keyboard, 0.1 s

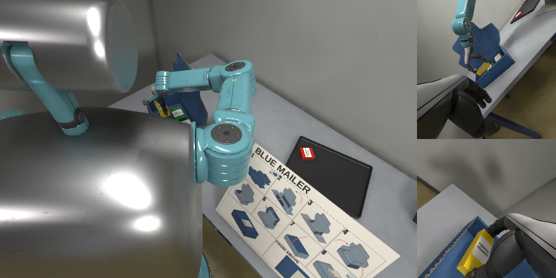R -190 739 763, 6 100 3, -45 0 89, 84, tips 16 -1 124, 21 99 125, 5 99 125. L -436 699 557, 1 98 19, -74 13 -66, 36, tips 15 -21 124, 21 -73 126, 4 -72 125. Base. Camera 1622, 1 79 62, 100 -1 0

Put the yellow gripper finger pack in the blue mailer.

R> f18 x15
